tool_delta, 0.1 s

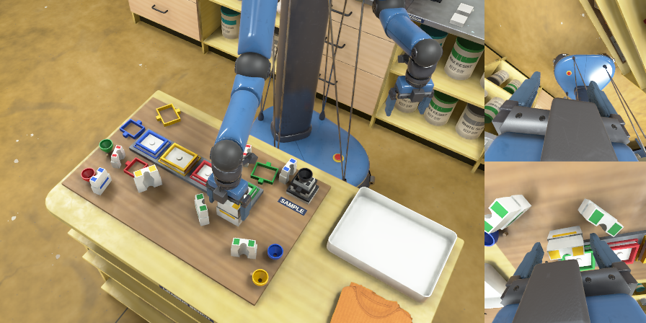R -40 1112 687, 0 100 0, -84 0 54, 94. L 498 1081 1014, 0 100 0, -100 0 -8, 94. Base. Camera 1188, 0 80 60, 100 0 0

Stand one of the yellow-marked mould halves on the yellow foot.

R500500515500500499501 L500500500 B500500500
